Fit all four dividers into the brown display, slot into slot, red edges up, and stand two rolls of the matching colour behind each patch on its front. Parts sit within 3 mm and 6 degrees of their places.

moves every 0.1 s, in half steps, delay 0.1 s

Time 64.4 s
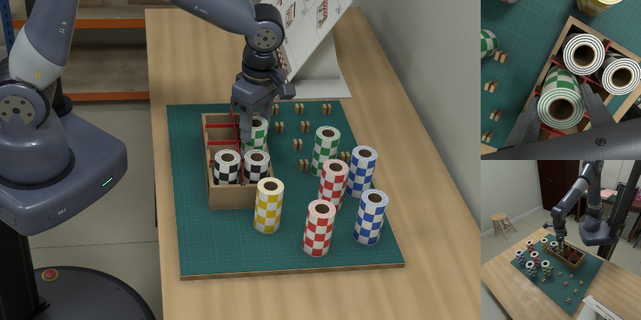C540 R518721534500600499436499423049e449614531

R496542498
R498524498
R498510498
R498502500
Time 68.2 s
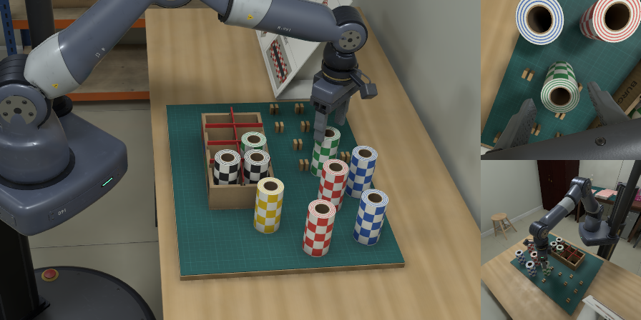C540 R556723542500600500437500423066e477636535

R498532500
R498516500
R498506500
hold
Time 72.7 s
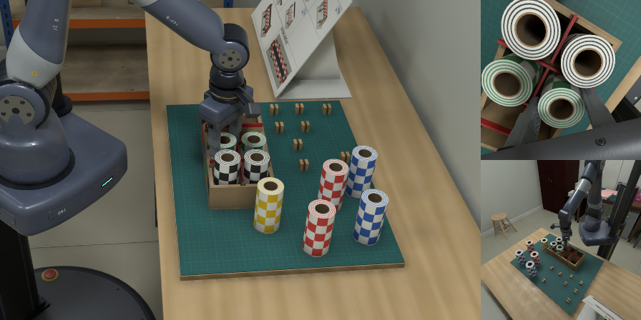C540 R503727532500600500436500423049e442611530

hold
R498500500500500500516
hold
R498498498
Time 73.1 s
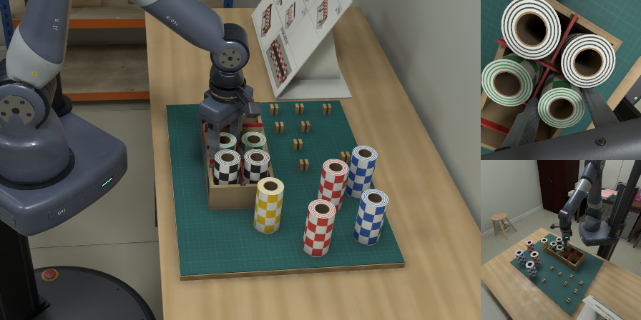C540 R503727532500600500436500423058e442611530

hold
hold
R500498500
R500488500
R498472500
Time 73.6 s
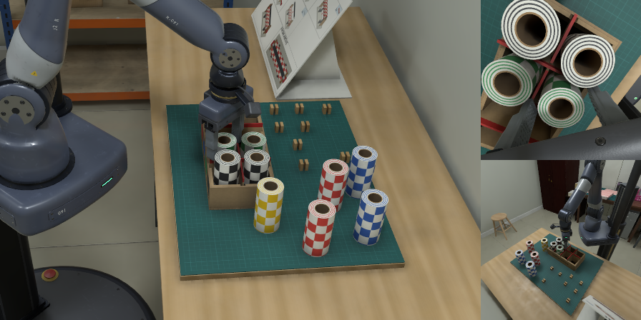C540 R503727532500600500436500423065e442611530

R500454498
R508440498
R530444496
R562460494
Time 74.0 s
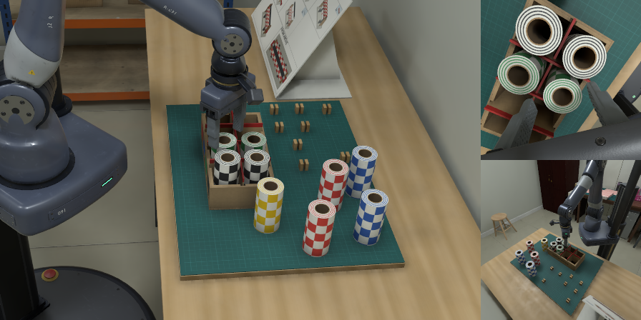C540 R504718532500600500436500423065e437609530

R592482492
R614498492
R622508490
R622512490
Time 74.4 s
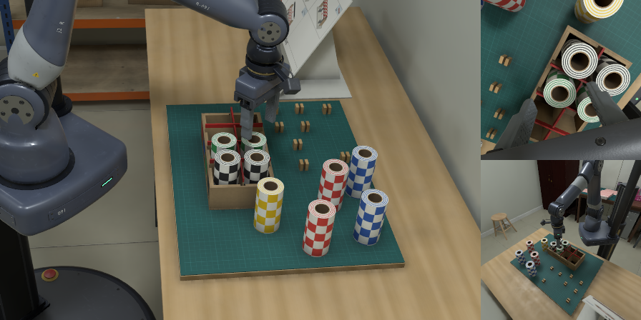C540 R522713531500600500436499423065e449614530

R620510490
R622510490
R618510490
R614510490
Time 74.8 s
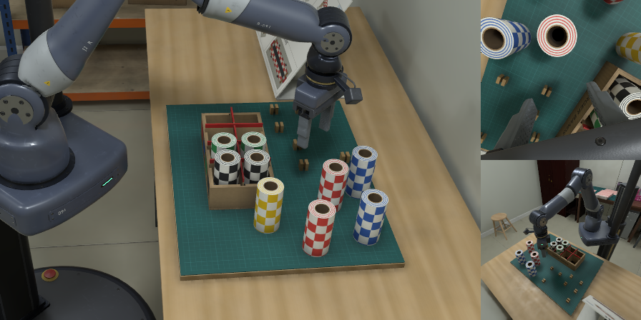C540 R549715529499600500436499423065e470629529

R594508492
R564504494
R536500498
R514498500
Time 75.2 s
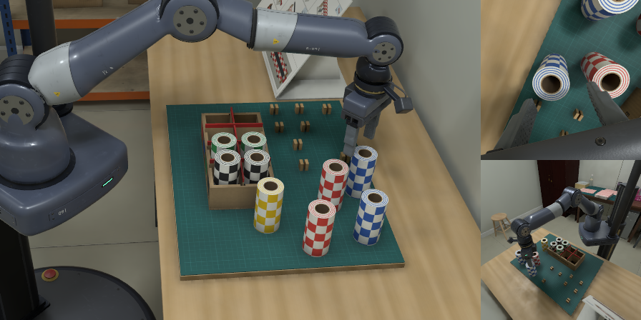C540 R571717527499600500436499423065e488651528

hold
hold
hold
hold
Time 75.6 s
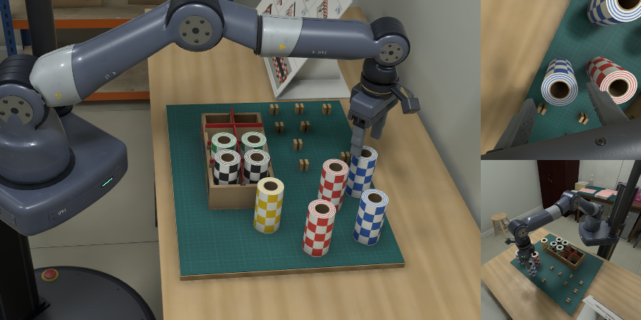C540 R572717527500600500436500423065e488652528

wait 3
R500510498
R502526496
R500538496
R498538500
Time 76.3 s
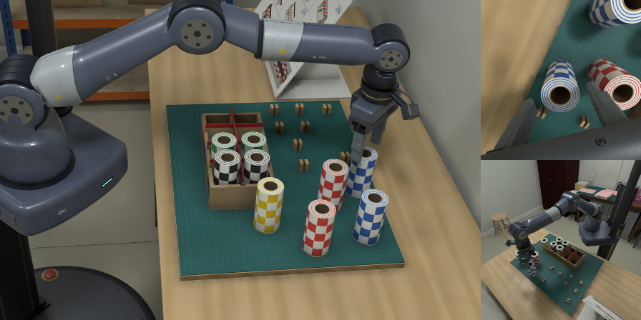C540 R573723527500600500436500423065e489653528

R498530500
R498520500
hold
hold
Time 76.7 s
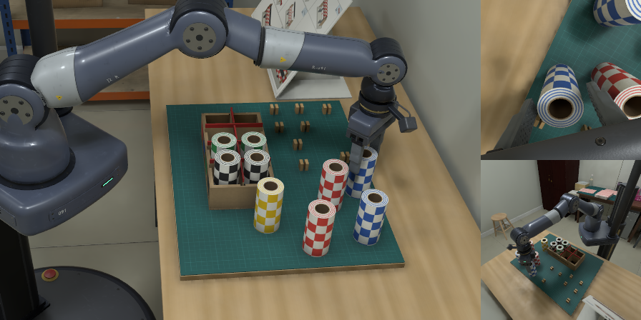C540 R573728527500600500436499423065e489655528

R498496500500500498481
hold
R496498500
hold
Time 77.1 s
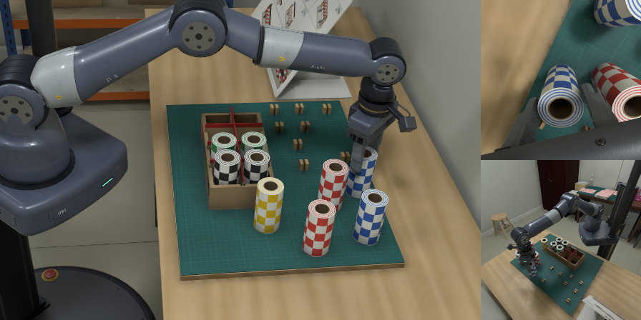C540 R573727527501600500436500423050e489654528

hold
hold
R496480500
R496458500
R498432500
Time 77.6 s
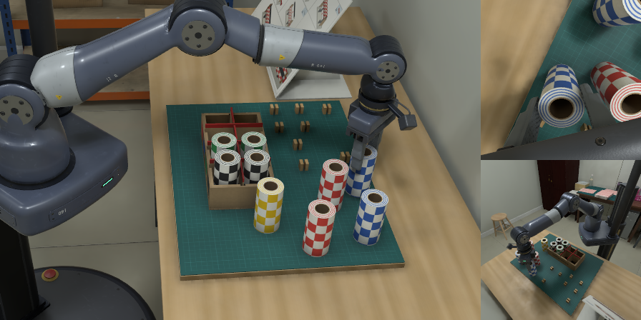C540 R573724527500600500436500423050e489653528

R492420502
R466424510
R438434522
R412444532
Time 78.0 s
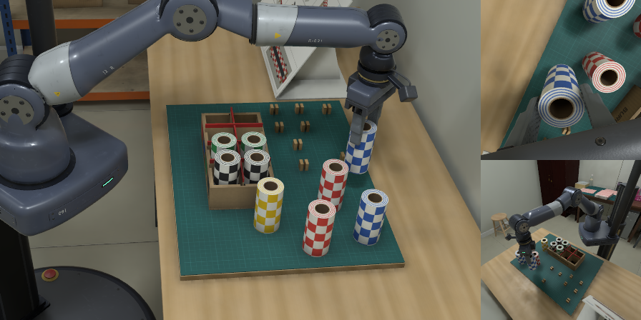C540 R568710528500600500436500423050e485647529

R396454538
R388456540
R384456542500500502500
R386460540
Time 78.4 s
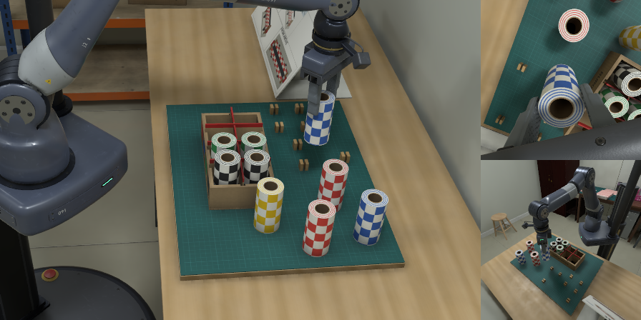C540 R543699538501600499436500423050e460621533

R386464542
R394476538
R406492532
R434518522
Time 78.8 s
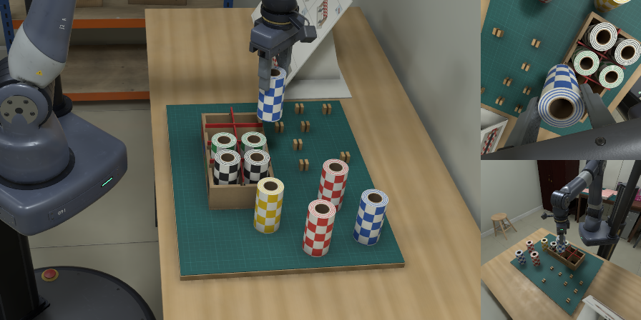C540 R520694546501600499436500423050e440610534

R464538514
R484546506
R494540500
R498524498
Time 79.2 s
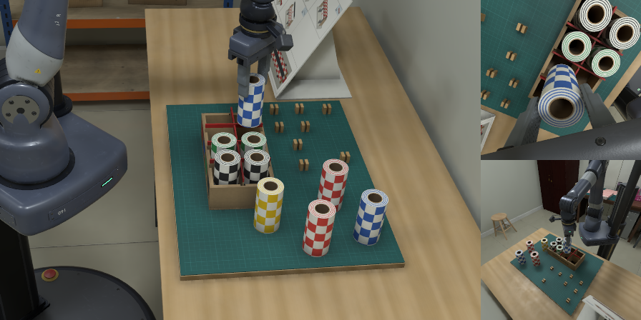C540 R516702548500600499436500423050e439610535

hold
hold
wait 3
R500500498
hold
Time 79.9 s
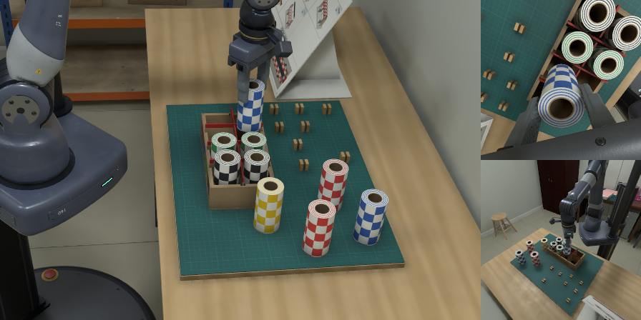C540 R516704548500600499436500423050e440610535

hold
hold
R500504498
R502512500
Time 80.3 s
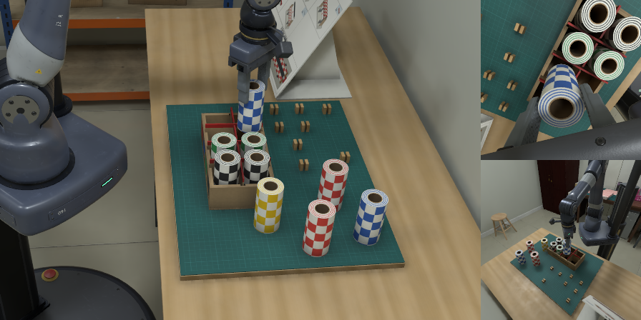C540 R516705548500600499436500423050e441611535

R500524500
R498532500
R498548498
R498564498
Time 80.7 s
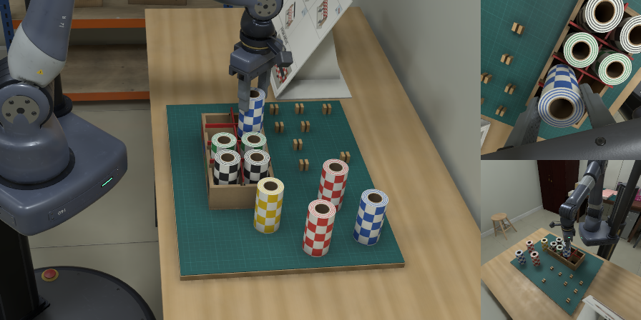C540 R516711548500600499436500423050e443611536

R498566498
R496558498
R498540498
R498524498
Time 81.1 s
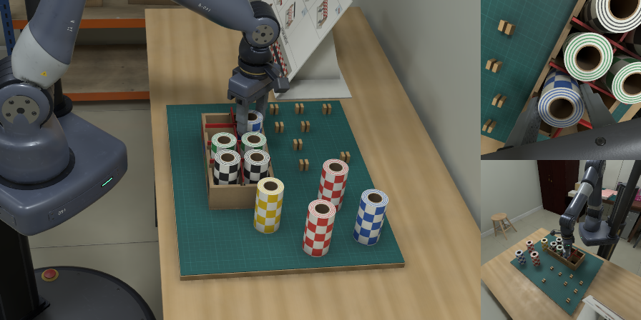C540 R516726548500600499437500423050e451615537

R498510498
hold
hold
R498498500
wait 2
R498498498
R498500498500500500516
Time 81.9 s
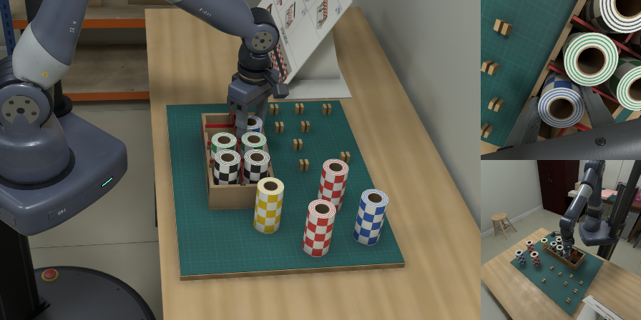C540 R516727548500600499437500423050e451616537

hold
hold
hold
hold
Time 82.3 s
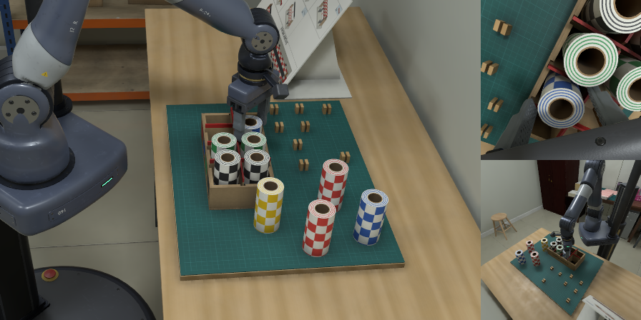C540 R516727548500600499437499423066e451616537

R498498500
R498488500
R498470500
R502450496
R506434492
R518434478
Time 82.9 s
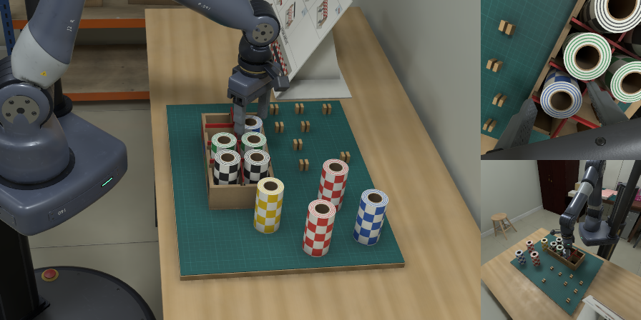C540 R517719548500600499436500423066e447613536

R544450456
R568476432
R584496416
R592508408
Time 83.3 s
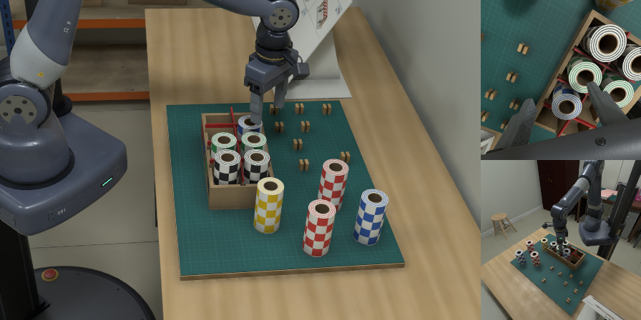C540 R528710537500600500436499423066e454617531

R594514406
R596516404
R596516402
R594516404
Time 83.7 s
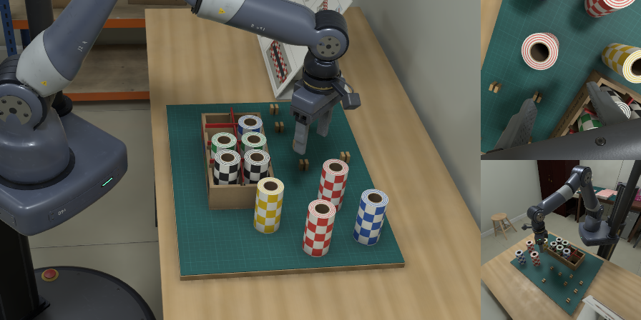C540 R549713516499600500436499423066e472631522

R586516414
R580514422
R560508440
R540504460
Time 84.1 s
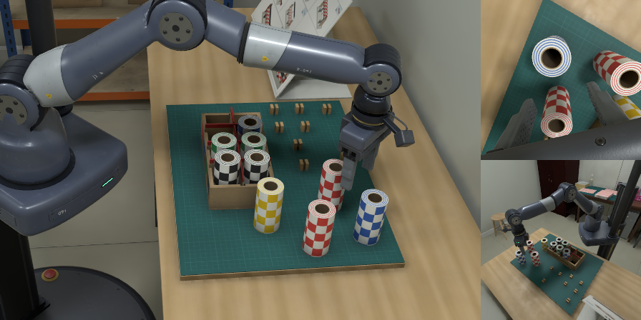C540 R566717500499600500436499423066e484647515

R520500480
hold
hold
hold
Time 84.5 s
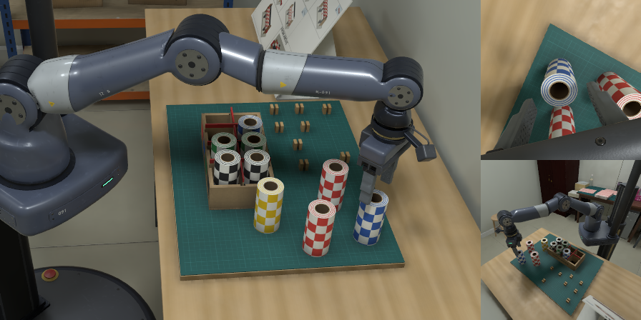C540 R572717494499600500436499423066e489658512

hold
hold
R496496502
hold
hold
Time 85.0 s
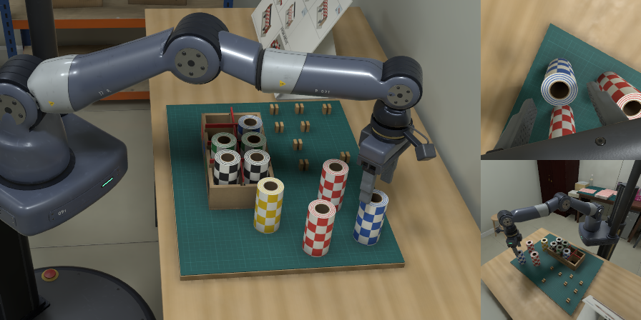C540 R572717495500600499436499423066e489658512

hold
R500512498
R502526496
R502538496
R498540498
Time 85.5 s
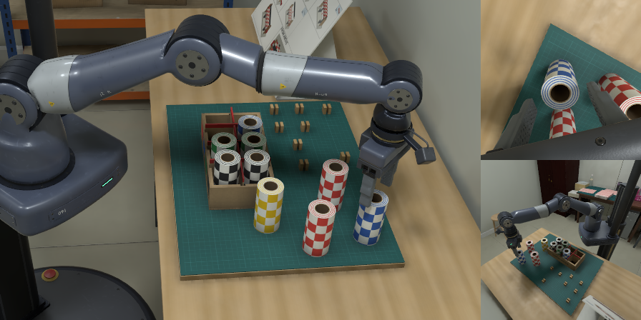C540 R572721494500600499436499423066e490660512

R496532500
R498518500
R498506500
hold
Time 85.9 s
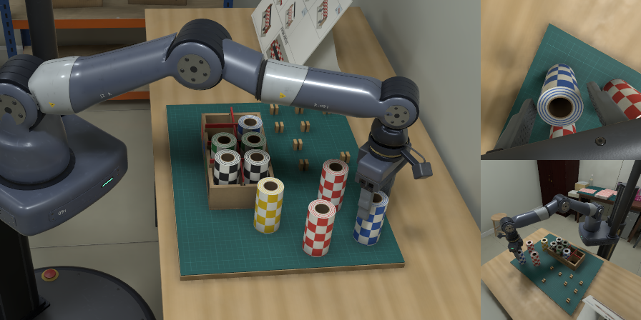C540 R573728494500600500436499423066e490661512

R496498500500500498481
hold
R498496500500500500500
hold
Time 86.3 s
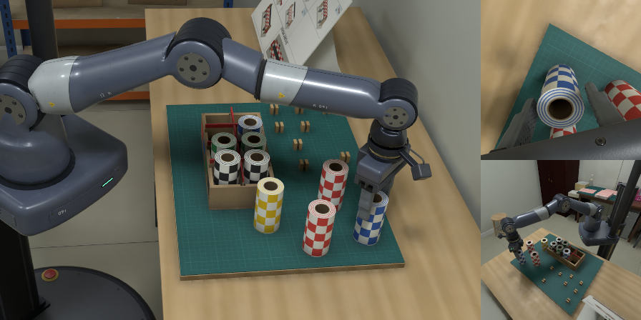C540 R572728494500600499436500423052e490660512

hold
hold
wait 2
R496478500
R498454498
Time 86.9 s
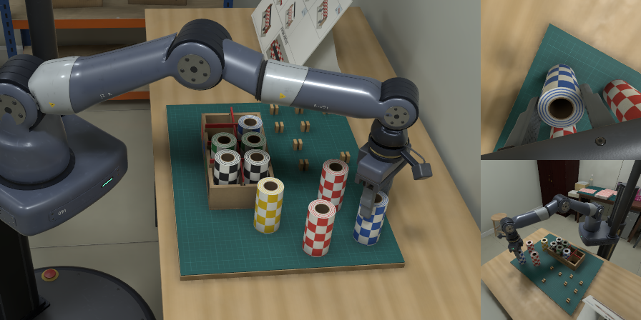C540 R572727494500600499436499423049e490660512

R498420498
R496398500
R492396504500500498500
R488412508
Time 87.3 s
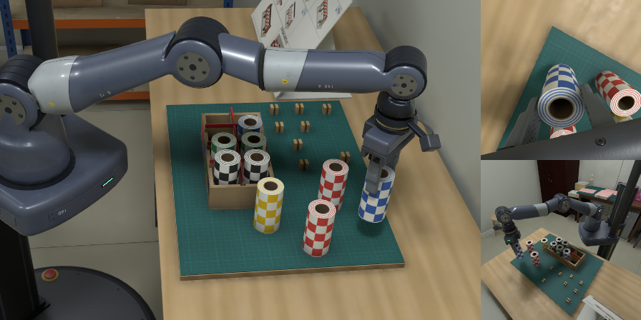C540 R572707494501600499436500423049e490659512

R470430520
R448444536
R426454552500500502500
R418470558
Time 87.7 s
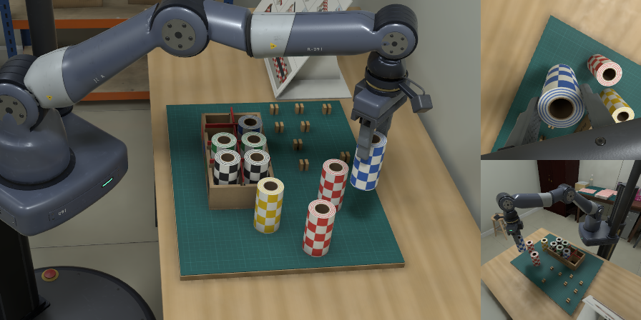C540 R563695502500600499436500423049e479640517

R410478564
R400482570
R394484574
R396486574
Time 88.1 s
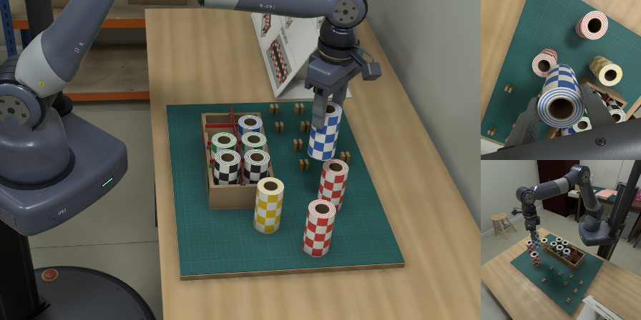C540 R542691517500600499436500423049e459620525

R396488574
R396488574
R394490574
R398496572
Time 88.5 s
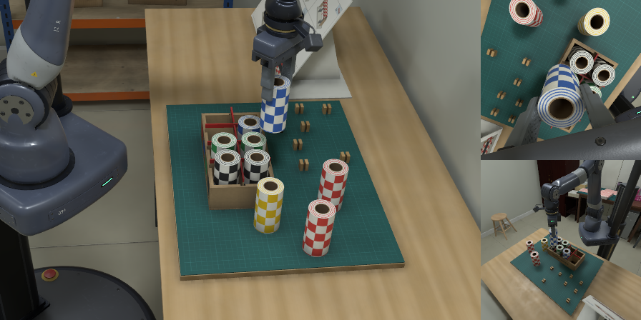C540 R520689533500600499436499423049e438609530

R408506566
R418520558
R442536540
R466552522
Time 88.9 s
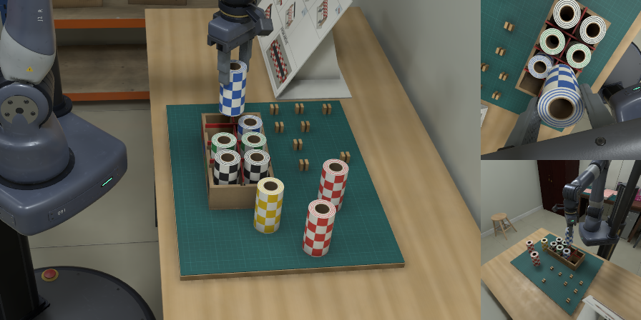C540 R503694546500600499436499423049e425606532

R486556508
R494552502
R498534498
hold
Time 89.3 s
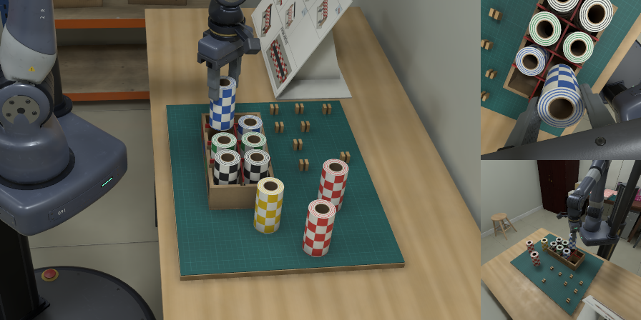C540 R501705547500600499436499423049e428607533

R500500498
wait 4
R500498498
hold
hold
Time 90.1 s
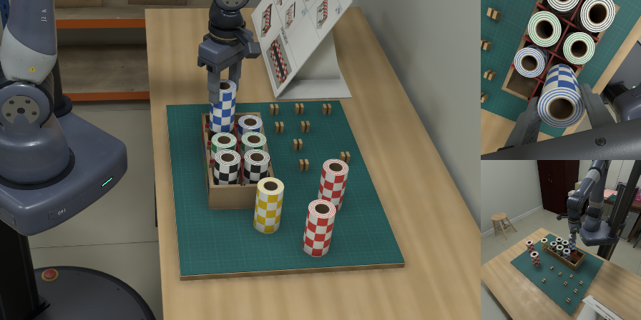C540 R502705547500600499436499423049e429607533

R498500498
R498506498
R498512500
R498522500
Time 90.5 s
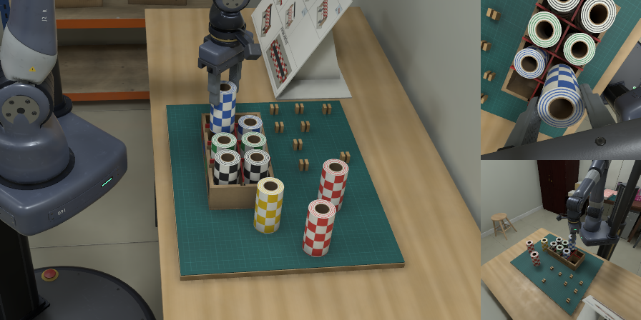C540 R502706547500600499436499423049e429607533

R498534498
R498550498
R498562498
R498564498
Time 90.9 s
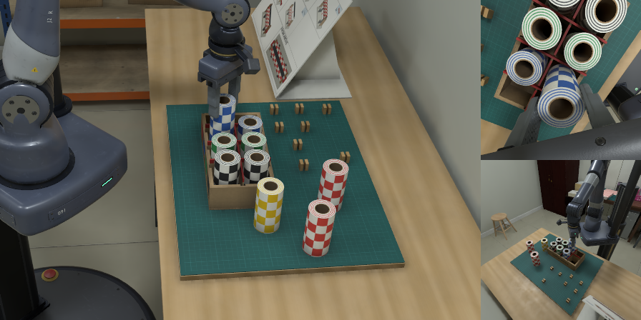C540 R502715547500600499436499423049e433608534

R498558498
R498542498
R498524500
R498510500
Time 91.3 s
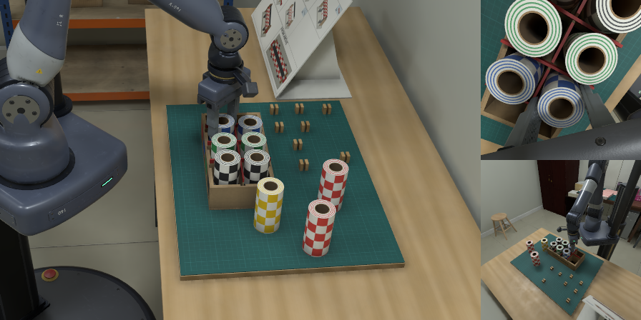C540 R502727547500600499437499423049e441610536

hold
R498500498
hold
R498500498500500500517
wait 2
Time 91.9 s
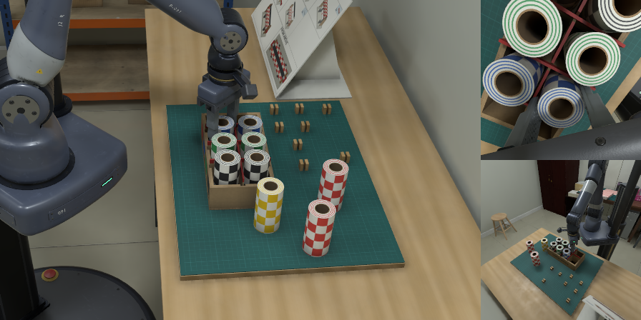C540 R502727547500600499437499423052e441611536

hold
hold
hold
R498494498
R498480498
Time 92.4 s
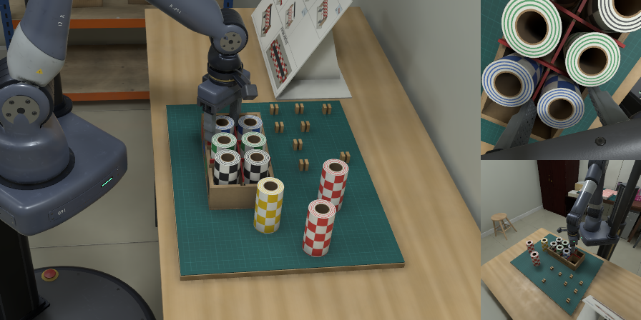C540 R502727547500600499437499423066e442611536

R498464498
R502446498
R508434494
R528440482
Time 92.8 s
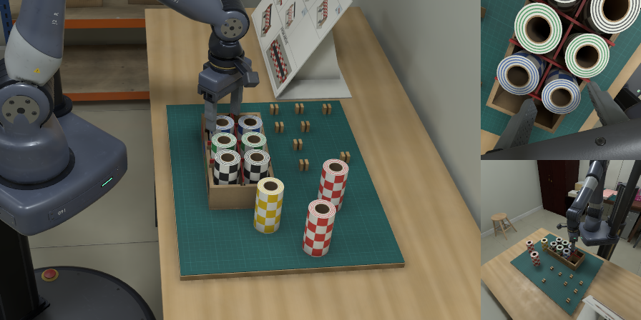C540 R503716546500600499437499423066e435609534

R552460468
R578484454
R594498444
R598510440
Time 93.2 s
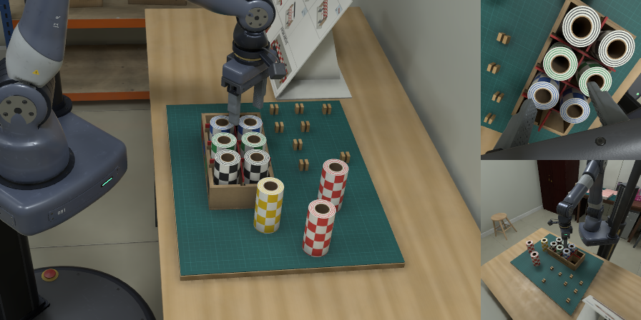C540 R515711539499600499436499423066e441610533

R602514438
R602516440
R600516440
R596516442500500498500
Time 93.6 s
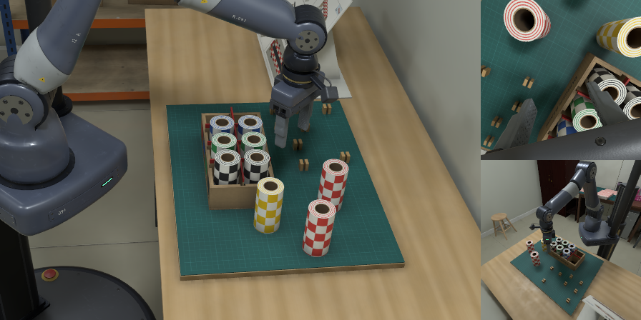C540 R541715524499600500436499423066e463623527

R588516448
R564510462
R542506474
R518500488
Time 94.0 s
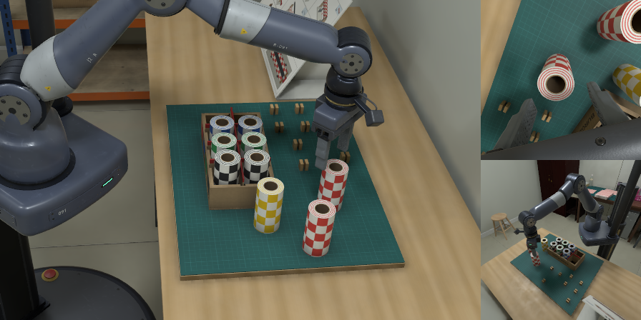C540 R556717515499600500436499423066e475634523

R504500496
R498498500
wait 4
R496498502
hold
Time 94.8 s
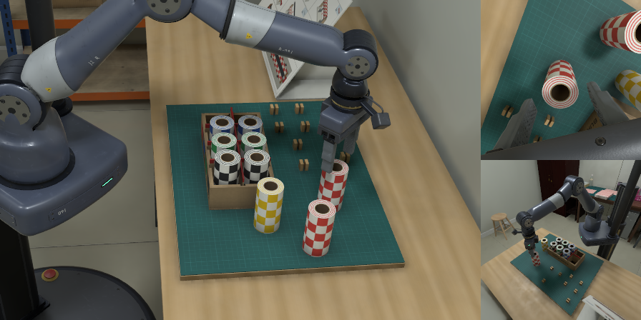C540 R557718515500600500436500423066e476635523

hold
hold
R498510500
R498526500
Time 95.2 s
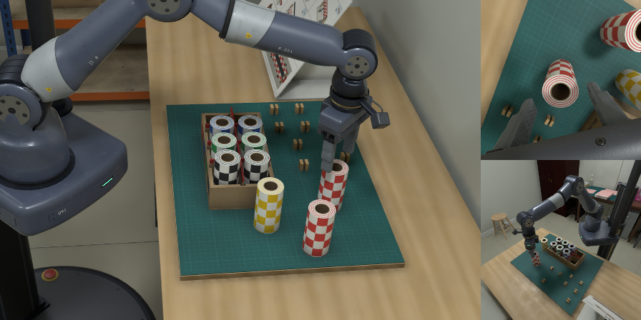C540 R557718515500600500436500423066e476635523

R496538500
R496540500
R498530500
R498518500
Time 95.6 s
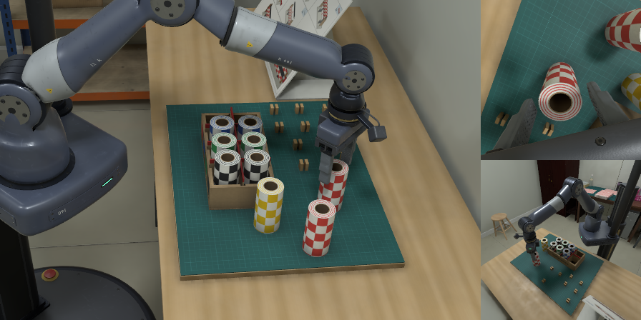C540 R557727515500600500436500423066e478638523

R496506500
hold
R498498500
R498498500500500500480
